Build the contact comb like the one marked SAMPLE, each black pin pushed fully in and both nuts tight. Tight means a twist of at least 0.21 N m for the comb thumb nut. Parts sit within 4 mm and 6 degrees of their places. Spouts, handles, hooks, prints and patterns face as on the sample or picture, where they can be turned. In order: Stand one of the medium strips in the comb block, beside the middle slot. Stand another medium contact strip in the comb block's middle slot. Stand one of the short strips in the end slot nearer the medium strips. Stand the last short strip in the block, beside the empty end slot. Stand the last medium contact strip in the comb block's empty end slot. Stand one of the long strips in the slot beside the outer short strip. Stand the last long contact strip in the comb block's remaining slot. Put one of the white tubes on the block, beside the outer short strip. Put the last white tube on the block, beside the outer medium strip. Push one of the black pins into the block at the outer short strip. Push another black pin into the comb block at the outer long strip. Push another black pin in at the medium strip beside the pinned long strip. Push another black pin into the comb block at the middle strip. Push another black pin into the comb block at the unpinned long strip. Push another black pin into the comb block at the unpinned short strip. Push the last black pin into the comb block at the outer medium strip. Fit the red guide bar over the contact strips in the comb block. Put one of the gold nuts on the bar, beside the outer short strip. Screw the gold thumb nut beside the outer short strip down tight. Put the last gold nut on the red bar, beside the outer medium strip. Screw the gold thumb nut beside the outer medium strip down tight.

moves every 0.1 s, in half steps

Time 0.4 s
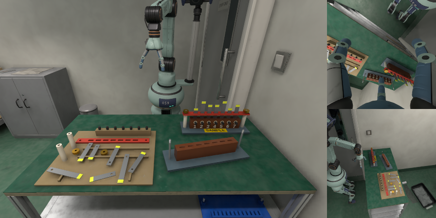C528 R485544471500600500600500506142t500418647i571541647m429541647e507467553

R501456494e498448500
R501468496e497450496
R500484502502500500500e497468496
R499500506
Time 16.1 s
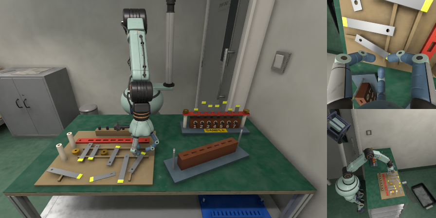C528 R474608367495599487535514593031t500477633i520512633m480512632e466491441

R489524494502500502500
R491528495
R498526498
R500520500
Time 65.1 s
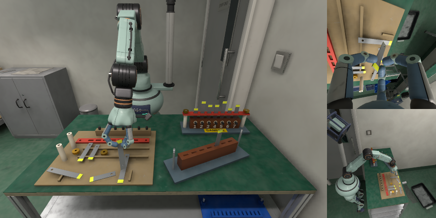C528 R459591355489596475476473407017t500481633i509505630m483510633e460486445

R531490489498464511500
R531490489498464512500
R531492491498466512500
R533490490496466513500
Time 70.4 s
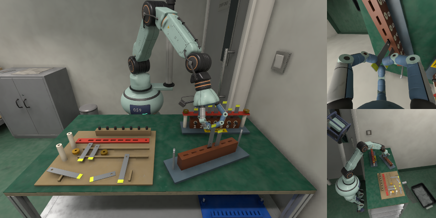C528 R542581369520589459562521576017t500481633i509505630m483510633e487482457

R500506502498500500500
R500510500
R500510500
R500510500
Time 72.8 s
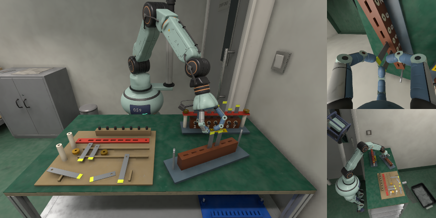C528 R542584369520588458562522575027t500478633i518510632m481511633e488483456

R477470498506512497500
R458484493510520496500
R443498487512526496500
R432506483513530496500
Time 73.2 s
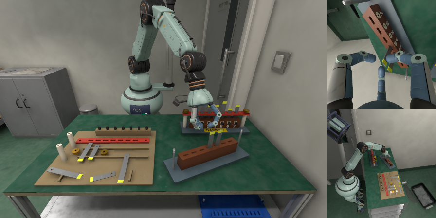C528 R533580368517590460573516567027t500478633i518511633m481511633e484481457

R428508480513532496500
R423510476513534496500
R418510473515534495500t500498500i502501500m498500500
R420510471515532493500
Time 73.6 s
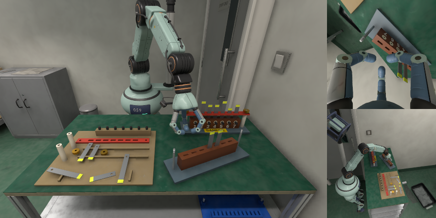C528 R516582363511594467588506548028t500478633i519511633m481511633e478482453

R418512471513532494500
R421516475513532496500
R423516478515532495500
R421518477515534493500
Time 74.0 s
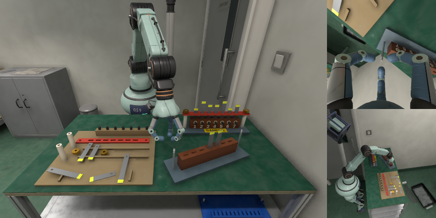C528 R499585358509597475597498525031t500476633i520512633m480511633e472486447

R423520476513532494500
R423522478513532496500
R424524480515532495500
R421524479515532495500
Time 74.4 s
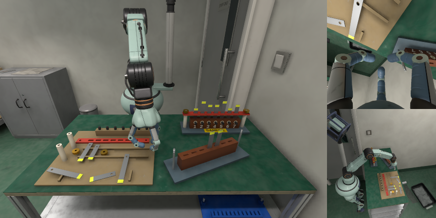C528 R482590353508598484600492500031t500476633i520512633m480511633e465492440

R419526479515534495500
R420528481513532496500
R422528481513532496500
R420530481513534496500
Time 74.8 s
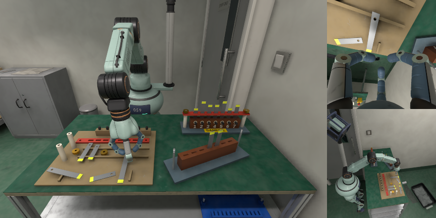C528 R464596349509599493596490474031t500476633i520512633m480511633e457501433

R420532483513532496500
R425530486513532496500
R429528487512534498500
R437526488510532498500
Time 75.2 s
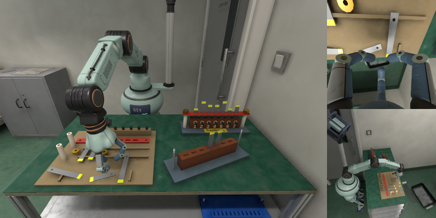C528 R448602346511599501586491450031t500476633i520512633m480511633e448513427

R445528489510530498500
R460534492508524499500
R475538496504514499500
R488524500500506502500
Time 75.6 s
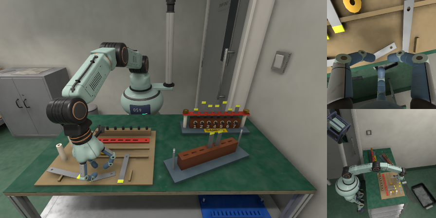C528 R439609344513599505576493435031t500476633i520512633m480511633e443524424

R496510501500502502500
hold
hold
R497510496500502498500
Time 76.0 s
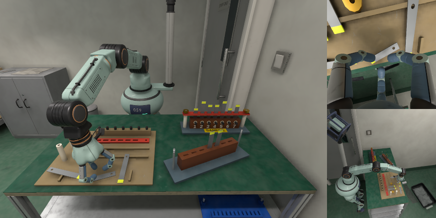C528 R438611344512599505575494434031t500476633i520512633m480511633e443524423

R493522495
R493530497
R498528500
R500520502
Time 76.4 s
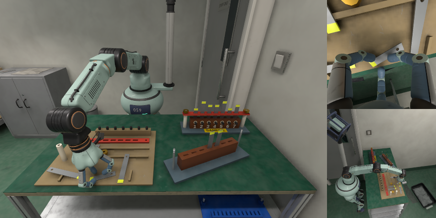C528 R437616344513599505574493433031t500476633i520512633m480511633e442528422

R500514500
R500508498
R500504500
Rm500501500
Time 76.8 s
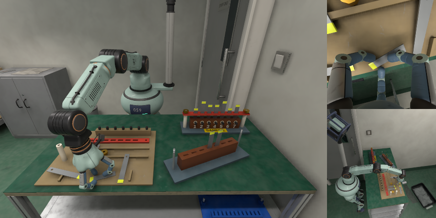C528 R437618344513599505574493433031t500476633i520512633m480511632e442529422

Rt500506500i495498500m504498500
hold
Rt500505500i495497500
Rt500503500i496497500m504498500
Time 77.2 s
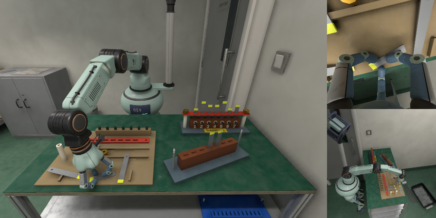C528 R437618344513599505574493433022t500481633i516510633m483510632e442529422

Rt500499499i499499499m501499499
Rt500501499i498499498m503498498
R502500500
R502494500t500503499i498499499m504498499
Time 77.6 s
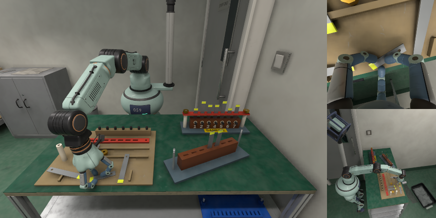C528 R437618344513599505574493433020t500481632i514508631m483510632e442529422

R502486500
R502476502
R507470503
R511466502
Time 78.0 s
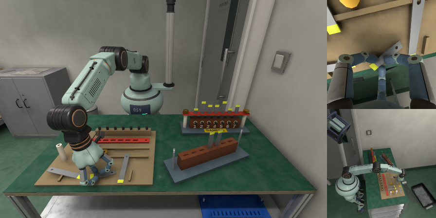C528 R437614344513599505574493433019t500481632i512507631m484511633e442526423

R515464504m502496498
R519462507
R522466509
R526472510
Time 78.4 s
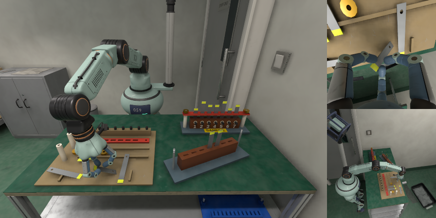C528 R442606345513599504574493433019t500481633i512507631m484511633e444519425

R526478508
R524480508
R515488508
hold
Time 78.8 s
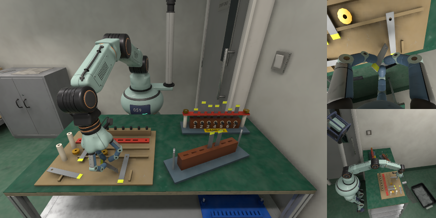C528 R447601347513599505574493433019t500481633i512507631m484511633e447514427

R502500500
Rt500502499m501495498
hold
R508492499498498500500t500504498i498499499m504494497
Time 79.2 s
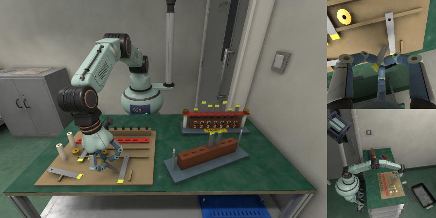C528 R447601347513599505574493433019t500481633i512507631m484510633e447514427

R520476497496492503500m505494496
R539468493493484505500
R563470489489478506500
R581472487487474508500i499499499
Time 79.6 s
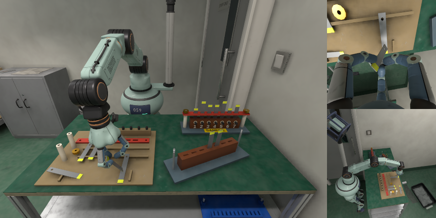C528 R455596345510600500581492442018t500481633i511506630m484510633e452510428

R591472485485470509500
R597470484483470507500
R597468486481470507500
R597470488481470507500
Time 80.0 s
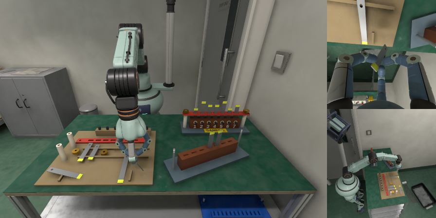C528 R476590342504599489593492463017t500481633i510506629m484510633e464504431

R596472490483470507500
R596474494483470507500
R595474498483470505500
R595474509483470505500
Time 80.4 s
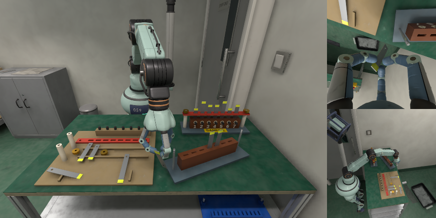C528 R497584340503597477599494486017t500481633i510506629m484510633e474501435

R592476517485468507500
R593474525487468506500
R593476533489468506500
R590478540489468506500
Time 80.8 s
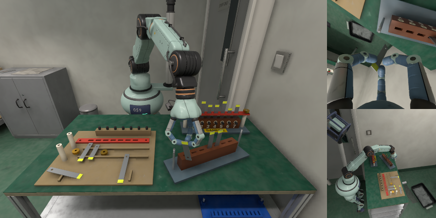C528 R517578345505595468599499511017t500481633i510506629m484510633e482495442

R591480546489466506500
R589482550491466506500
R589484550491466506500
R589490550490468504500
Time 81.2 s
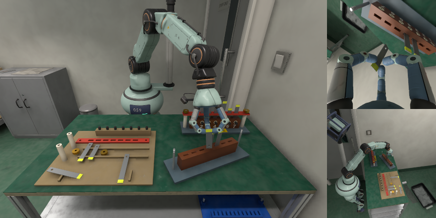C528 R534575354509593463594504533017t500481633i510506629m484510633e489490450

R589496550490470504500
R588502554490468504500
R584510557491466506500
R571518559493468507500
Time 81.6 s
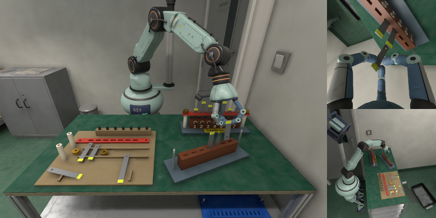C528 R556575367516590459581512557017t500481633i510506629m484510633e496488456

R559524561495470509500
R543532554497474509500
R524540537499482504500
R511534518498490502500
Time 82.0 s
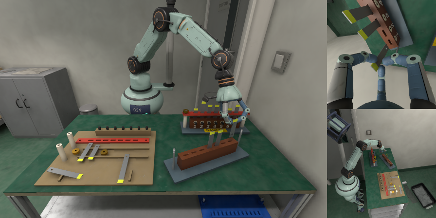C528 R566582378518590459569518571017t500481633i510506629m484510633e500488459

R503516508
hold
hold
R502510502497496505500t500505497m504494496
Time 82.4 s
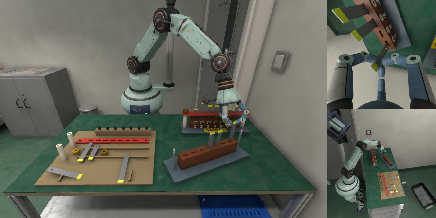C528 R567584379518589459567519572017t500481633i510506629m484510633e501488459

R506520501491492510500
R504514501
R500504500
hold
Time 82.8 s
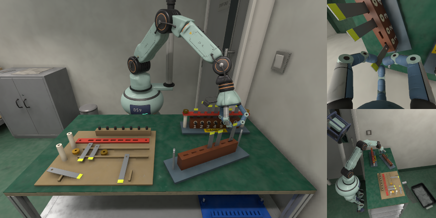C528 R567586379516589457564524573017t500481633i510506629m484510633e502490459

hold
hold
R498498498498500498500
R495498497
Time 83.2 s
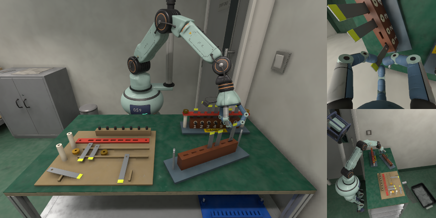C528 R567586379516588456564525573017t500481633i510506629m484510633e502489459

R496500499
R498506500
R500510500
R500510500
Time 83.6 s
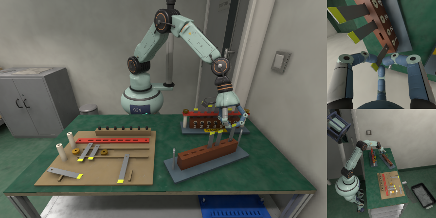C528 R567587379517588456564525573017t500481633i510506629m484510633e502490459

R500510500
R500510500
R500512500
R500512500
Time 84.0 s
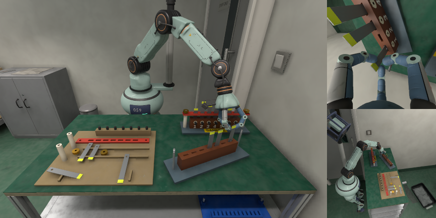C528 R567590379517588456564525573017t500481633i510506629m484510633e503491458

R500510500
R500510500
R500510500
R500510500
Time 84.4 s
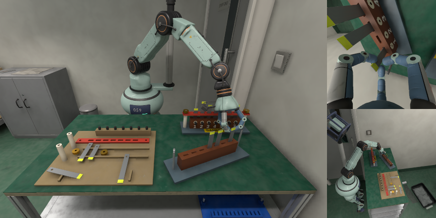C528 R567592379517588456564525573017t500481633i510506629m484510633e503492458

R500510500
R500508500
R500506500
hold
